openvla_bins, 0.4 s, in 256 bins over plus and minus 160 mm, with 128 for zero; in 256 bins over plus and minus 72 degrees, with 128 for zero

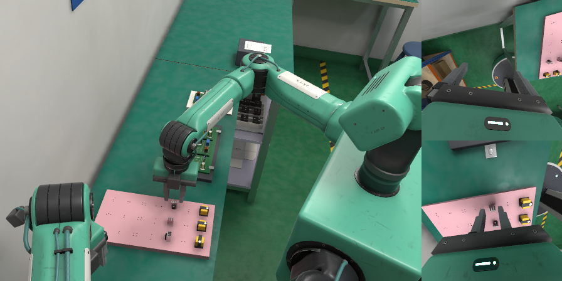R -99 152 1122, -11 75 65, 99 14 0, 29. L -235 253 730, -11 75 65, 49 -53 69, 110. Camera 915, 11 -75 -65

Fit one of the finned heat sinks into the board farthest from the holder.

126 142 140 128 128 128 68 128 128 128 128 128 128 255
